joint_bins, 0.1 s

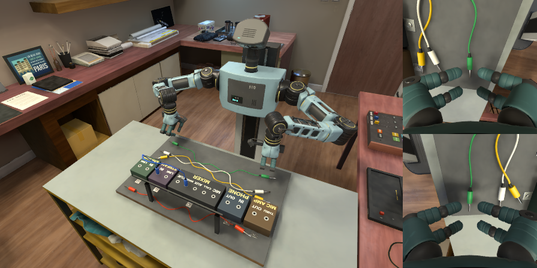R joints 67 63 -55 117 87 -107 54, 418 -262 89, 0 0 -100, 100 -6 0, 22, tips 19 -19 109, 19 19 109, -19 20 109, -19 -20 109. L joints 72 55 -60 114 86 -107 65, 432 222 88, 0 0 -100, -99 -16 0, 22, tips 19 19 109, 19 -19 109, -19 -19 109, -19 19 109. Torso joints 573. Base. Camera 1132 319 777, -68 -40 -61, -48 88 -4

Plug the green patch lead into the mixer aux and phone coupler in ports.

126 128 127 129 126 130 129 51 128 128 128 128 128 128 128 128 128 128 128 128 127 128 127 128 127 129 128 49 128 128 128 128 128 128 128 128 128 128 128 128 128 128 128 128
